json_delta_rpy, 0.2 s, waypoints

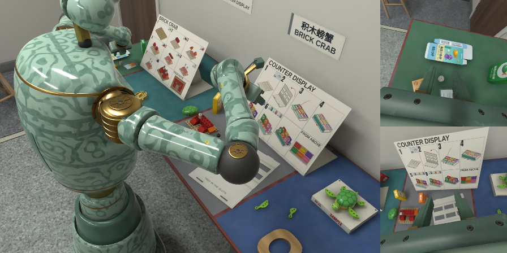R 509 -247 327, 69 12 -71, 17 -98 0, 44. L 398 733 75, 4 65 -76, 100 -6 1, 33. Base. Camera -123 -872 956, 39 64 -66, 85 -53 0

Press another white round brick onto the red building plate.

{"right": {"position": {"x": 0.1, "y": -0.3, "z": -0.1}}, "left": {"position": {"x": 0.7, "y": -1.2, "z": -0.6}}, "base": {"forward": 0.0, "left": -0.1, "turn_left": 0.0}}
